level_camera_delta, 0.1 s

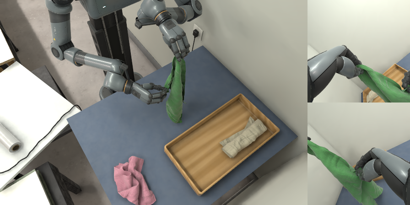R 30 856 561, 90 24 37, 39 -2 -92, 0, tips 16 45 121, 24 56 124, 6 57 123, -13 53 121. L 87 685 597, 38 82 -43, -36 56 75, 0, tips 17 -40 124, 24 -53 125, 6 -49 125, -13 -48 121. Base. Camera 1938, -1 87 50, 100 1 0

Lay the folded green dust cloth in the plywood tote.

R501501502500499499500t504519491i499488495m500495498r500500500 L500500500500500500501t503473488i499518492m500509495r500500500 B500500500
